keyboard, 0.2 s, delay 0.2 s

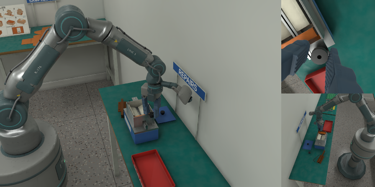R 41 744 1006, 0 100 -1, 89 0 -46, 31. Base. Camera 898, -2 53 85, 100 3 0

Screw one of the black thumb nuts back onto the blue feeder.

> a2 w6 q25
